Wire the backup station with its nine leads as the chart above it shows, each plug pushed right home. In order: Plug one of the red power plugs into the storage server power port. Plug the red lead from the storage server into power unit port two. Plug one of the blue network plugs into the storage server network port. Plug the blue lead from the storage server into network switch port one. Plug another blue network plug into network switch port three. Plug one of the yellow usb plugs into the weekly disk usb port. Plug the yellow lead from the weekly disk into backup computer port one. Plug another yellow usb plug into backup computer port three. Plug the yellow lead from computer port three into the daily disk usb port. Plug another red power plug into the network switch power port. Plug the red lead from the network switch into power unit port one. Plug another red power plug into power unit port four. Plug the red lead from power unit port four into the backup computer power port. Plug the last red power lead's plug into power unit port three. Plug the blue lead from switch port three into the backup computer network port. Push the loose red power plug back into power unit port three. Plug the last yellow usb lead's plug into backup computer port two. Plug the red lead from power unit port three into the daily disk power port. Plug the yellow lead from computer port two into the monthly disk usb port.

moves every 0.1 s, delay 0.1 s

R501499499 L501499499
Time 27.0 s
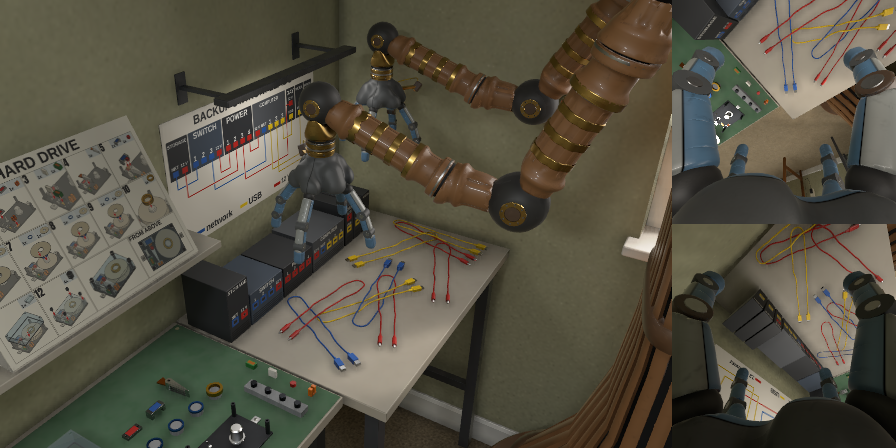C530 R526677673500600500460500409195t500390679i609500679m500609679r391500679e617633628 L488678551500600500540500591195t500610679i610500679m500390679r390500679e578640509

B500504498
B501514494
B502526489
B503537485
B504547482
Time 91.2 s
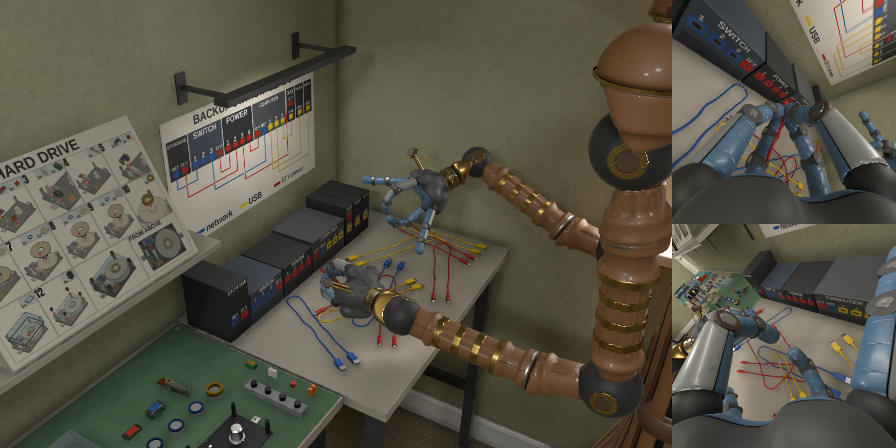C530 R529706626415549478534581548025t500478663i644500659m500522663r353500657e663711581 L488728578444522579481403514000t500511678i510500679m500491679r490501679e616711467

R511486516524506487500 L459507465476492523500
R507493511517505490500r500500499 L461511469476493522500
R505497506511503493500 L463516474478493521500
Rr499500499 L465520481481494519500
R501499500r497500497 L470523488484495516500
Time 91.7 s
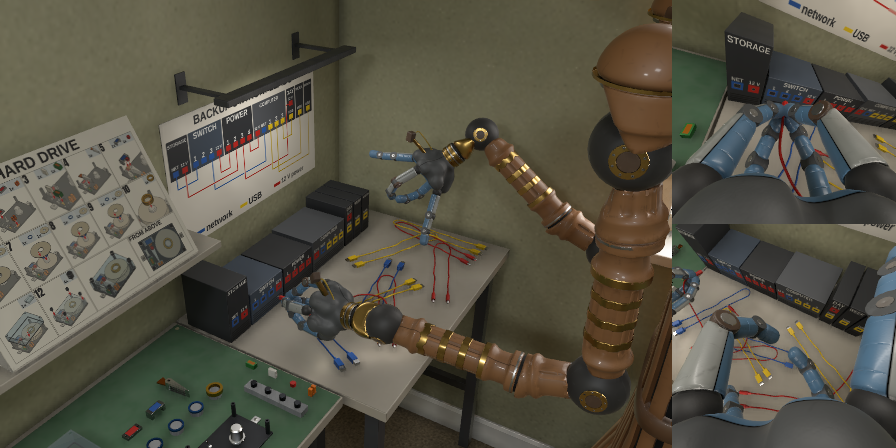C530 R534702634426567505552553567025t500478663i644500659m500522663r358500661e659711582 L465735560424524560516418554000t500511678i510499679m500491679r490501679e610711471

Rr497500497 L477521494489496511500
Rr496500496 L484517497493497507500
L490511499t500483489i473501481m500526482
Rr495500496 L495506500499499501500t500485491i476501484m500523485r523499485
L498502500t500488493i480501487m500519488r519499488
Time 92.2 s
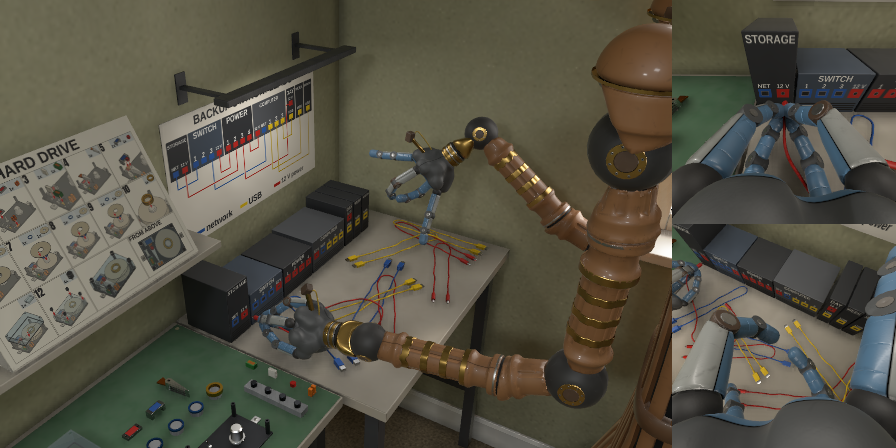C530 R534702634426567505552553567025t500478663i644500659m500522663r358500661e659711582 L454744558418521553525430567000t500511678i510500679m500491679r490501679e603711474

Rr496500496
Rr499500499
hold
L501499500500499500500
L500498501500498500500
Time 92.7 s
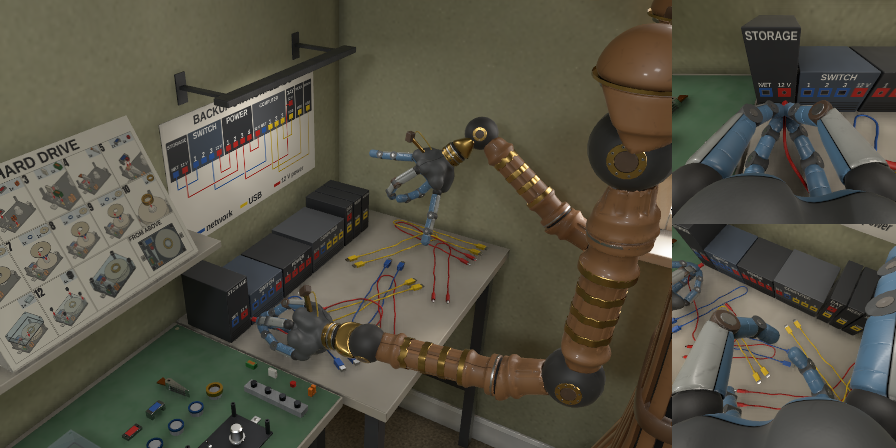C530 R534702634426567505552553567025t500478663i644500659m500522663r354500658e659711582 L454744558417521552525431568001t500511679i510500679m500491679r490501679e603711474

L499497502500496501500
L499497503500496501500
L498497503500496501500
L498496502500496501500
L498496501
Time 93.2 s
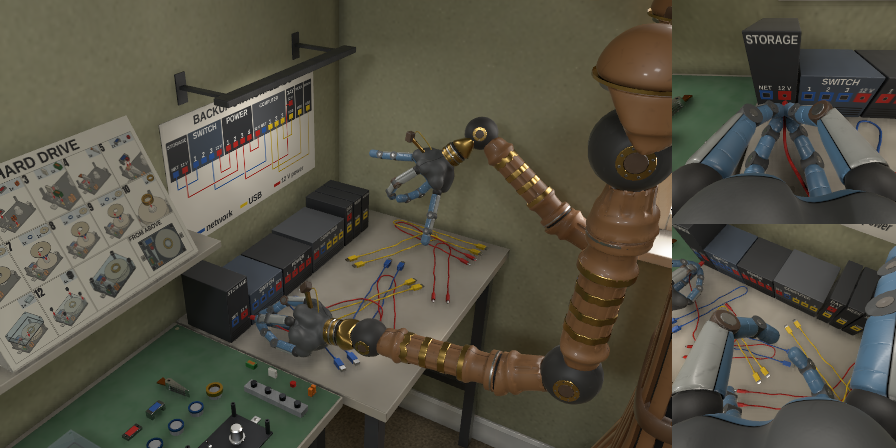C530 R534702634426567505552553567025t500478663i644500659m500522663r354500658e659711582 L452743560414520546521431569001t500511679i510500679m500491679r490501679e603711477

L498497501
hold
hold
hold
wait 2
L500499500
